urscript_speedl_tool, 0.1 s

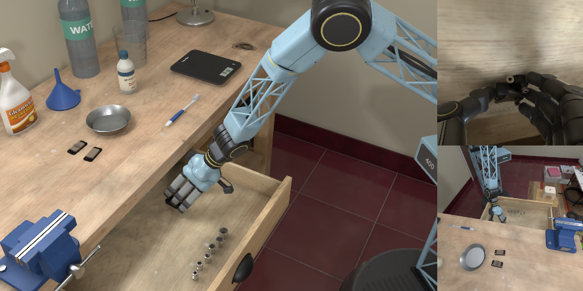R -115 1071 1041, -53 85 8, -45 -20 -87, 45, tips 0 -36 176, 30 34 178, 0 33 178, -30 27 177. Camera 1823, 0 64 77, 100 0 0

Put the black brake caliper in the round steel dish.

speedl(in_tool([0.082, 0.010, -0.047, 0.00, 0.00, 0.00]), a=5)
rq_move(204)
set_thumb([0.000, 0.000, 0.000])
set_index([0.000, 0.000, 0.000])
set_middle([0.000, 0.000, 0.000])
set_ring([0.000, 0.000, 0.000])
